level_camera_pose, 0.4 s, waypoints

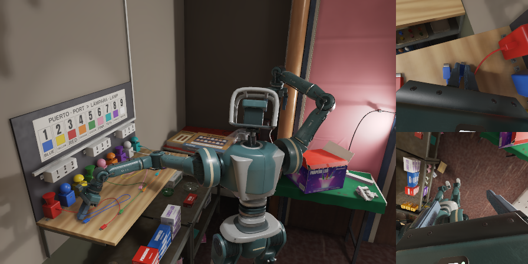R 440 413 1484, 0 100 0, 96 0 29, 110. L -544 806 1033, -42 82 -39, -67 1 74, 12. Base. Camera 827, 0 35 94, 100 0 0
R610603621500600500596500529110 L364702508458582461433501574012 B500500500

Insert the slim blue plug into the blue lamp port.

L364663508452576455433501574000
